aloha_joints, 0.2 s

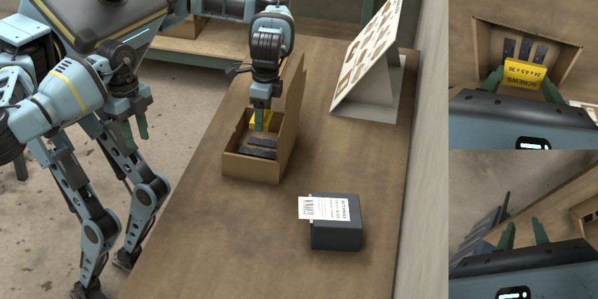R joints 121 53 -69 132 92 -104 78, 414 -215 174, 20 0 -98, 0 100 0, 35. L joints 120 24 -79 88 89 -101 86, 550 103 123, -1 0 -100, -37 93 0, 74. Torso joints 347. Base. Camera 1385 -1112 1119, -50 63 -60, 78 62 0
[2.090, 0.419, -1.377, 1.533, 1.547, -1.755, 1.495, 0.67, 2.108, 0.922, -1.196, 2.306, 1.611, -1.808, 1.366, 0.32, 0.347, 0.000, 0.000, 0.000]

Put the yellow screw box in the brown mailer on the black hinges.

[2.025, 0.429, -1.402, 1.543, 1.491, -1.702, 1.478, 0.62, 2.107, 0.921, -1.197, 2.306, 1.611, -1.808, 1.367, 0.32, 0.347, 0.000, 0.000, 0.000]
